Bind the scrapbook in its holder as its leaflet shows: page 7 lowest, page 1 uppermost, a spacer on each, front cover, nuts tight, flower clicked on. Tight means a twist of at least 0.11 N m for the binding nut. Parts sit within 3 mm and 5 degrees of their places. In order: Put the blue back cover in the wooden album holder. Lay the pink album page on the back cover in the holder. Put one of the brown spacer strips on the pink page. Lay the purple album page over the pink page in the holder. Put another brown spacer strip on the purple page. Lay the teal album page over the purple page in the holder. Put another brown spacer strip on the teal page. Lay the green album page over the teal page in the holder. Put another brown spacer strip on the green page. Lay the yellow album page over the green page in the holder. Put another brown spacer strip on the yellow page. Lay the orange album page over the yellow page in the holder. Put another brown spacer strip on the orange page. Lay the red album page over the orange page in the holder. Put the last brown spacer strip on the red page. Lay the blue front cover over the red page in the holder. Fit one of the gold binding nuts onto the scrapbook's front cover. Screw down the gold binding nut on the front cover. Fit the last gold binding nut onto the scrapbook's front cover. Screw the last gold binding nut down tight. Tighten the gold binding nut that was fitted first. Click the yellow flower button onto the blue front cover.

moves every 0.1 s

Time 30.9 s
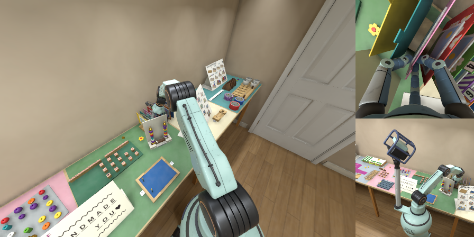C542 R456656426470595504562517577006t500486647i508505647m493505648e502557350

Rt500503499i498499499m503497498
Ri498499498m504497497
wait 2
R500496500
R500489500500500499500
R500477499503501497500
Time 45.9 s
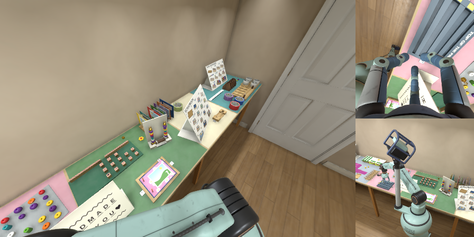C542 R387656203507600498430506571029t500478647i519511647m481511646e454559243

R488527467502496508500
R493518480501497506500
R496509492
R498503498
hold
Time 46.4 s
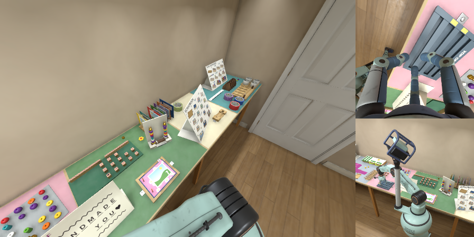C542 R383663195500600500428500569029t500478647i519511647m481511646e454568235

hold
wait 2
B500501500
B501504500
B502507500
B503511500
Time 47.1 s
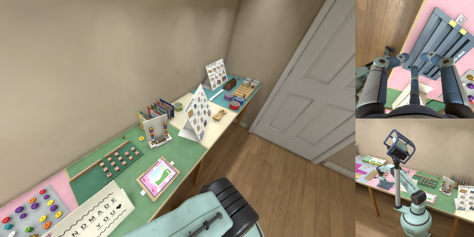C542 R383663195500600499428500569029t500478647i519511647m481511646e453567235

B503515501
B504519501
B505522501
B506525500
B506528500
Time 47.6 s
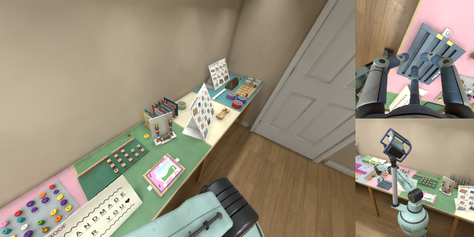C542 R383663195500600499428500569029t500478647i519511647m481511646e453567235

B507531501
B507533501
B508534501
B508536501
B509538501
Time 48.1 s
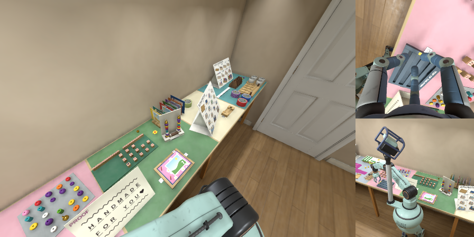C542 R383663195500600499428500569029t500478647i519511647m481511646e453567235

B509539501
B509538501
B508538501
B508538501
B508538501
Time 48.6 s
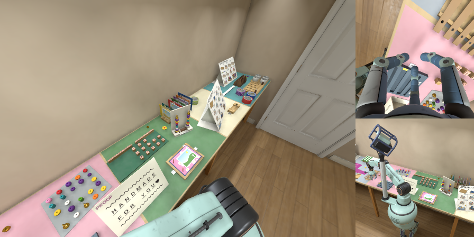C542 R383663195500600499428500569029t500478647i519511647m481511646e452567234

B509537501
B508535501
B508533501
B507531501
B506528501
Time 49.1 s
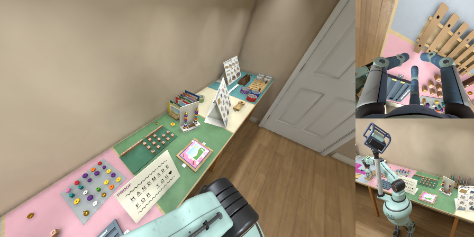C542 R384663196500600499428500569029t500478647i519511647m481511646e454567235

B506526500
B505522500
B504519501
B503516501
B503512500
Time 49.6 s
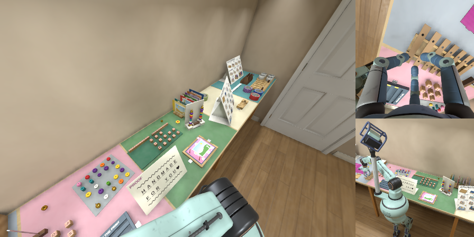C542 R384663196500600499428500569029t500478647i519511647m481511646e454567236

B502508500
hold
hold
hold
R501504500
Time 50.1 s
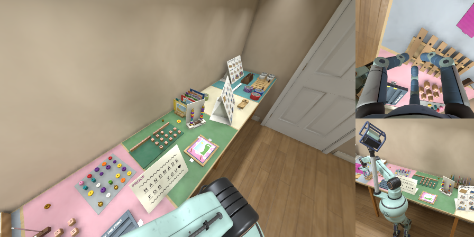C542 R383663196500600499428500569029t500478647i519511647m481511646e453567235

R500509499501499500500
R500513499
R501516498
R501514499
R501511499
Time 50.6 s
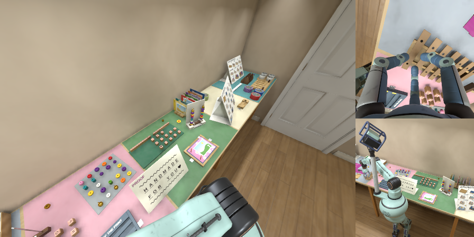C542 R384670195500600500427500568029t500478647i519511647m481511646e453571234

R501506500500501500500
R500502500
hold
hold
R500504501
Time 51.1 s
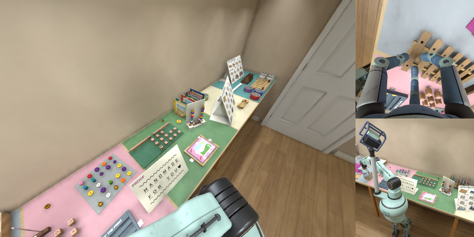C542 R384671195500600500428500569029t500478647i519511647m481511646e452572234

R499508502500499500500
R499511502
R499512501
R500511500
R500509500
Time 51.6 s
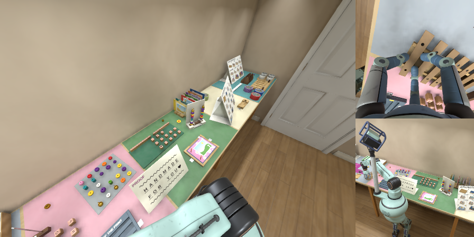C542 R384677196500600500427500568029t500478647i519511647m481511646e451575234

R500506500
R500505500
Rm499500500
hold
Rm498500501
R500502500i502500501
Ri498497501
Ri497497501
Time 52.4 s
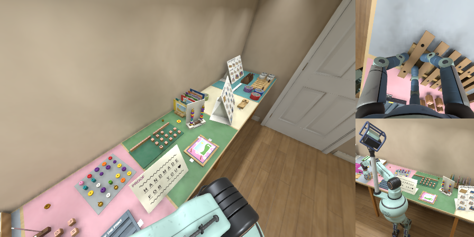C542 R383678196500600500427500568027t500477647i517511647m482511646e451577234

Ri496497500
Ri495496500
Ri495496499
Ri498498499m500499500
Rt500503499i498497498m502498499
hold
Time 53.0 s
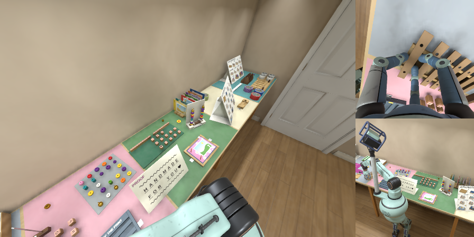C542 R384679196500600500427500568024t500476647i514509647m483510646e451577234

R501500500
R500496500
R500490500
R501482504
R502477511500501498500
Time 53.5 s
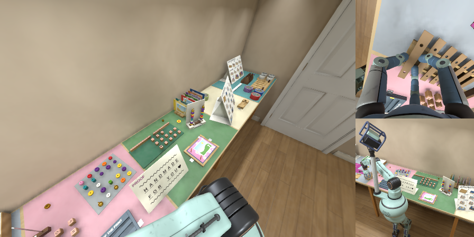C542 R384673197500600500427500568024t500477647i514509647m483510646e452573235

R505478526500503496500
R507480541500505494500
R510482552500507493500
R512483558500508493500
R512485559500508493500
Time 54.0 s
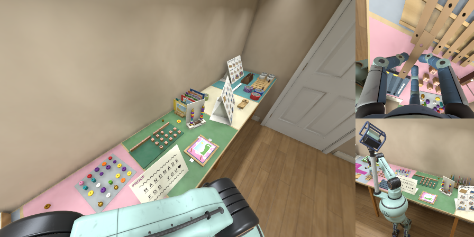C542 R388664218509600499435507575024t500477647i514509647m483510646e453559248

R513486561500509493500
R513488561499509494500
R513488561499509496500
R513489562499510496500
R514490560499510497500
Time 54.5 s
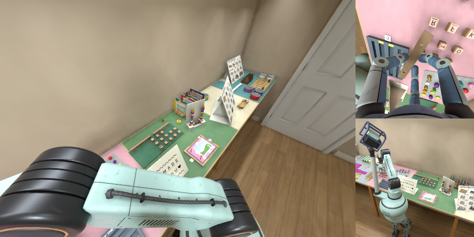C542 R396657254518598494451515586024t500477647i514509647m483510646e456547267

R514491560499511498500
R515491560499511499500
R517493560499510499500
R518494559499510499500
R520494559500511500500
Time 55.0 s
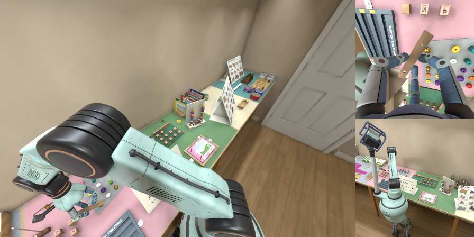C542 R405652286517598487470518594024t500477647i514509647m483510646e463540285

R521495560500511501500
R523496558500511502500
R525497557501512502500
R527496557501512502500
R529497555501511502500
